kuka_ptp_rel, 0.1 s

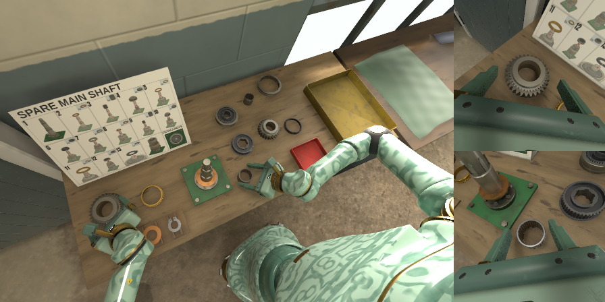R joints 61 33 -91 123 31 -80 -89, 452 -24 51, 63 37 -68, 51 -86 1, 68. L joints 58 66 -71 105 37 -67 -81, 580 417 78, 71 26 -65, 34 -94 0, 110. Torso joints 288. Base. Camera 369 205 783, 25 -28 -93, -56 -82 10

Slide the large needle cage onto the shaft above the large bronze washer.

R: PTP_REL {A1 -0.43, A2 -0.07, A3 -0.33, A4 -0.78, A5 -1.01, A6 0.91, A7 -0.10}
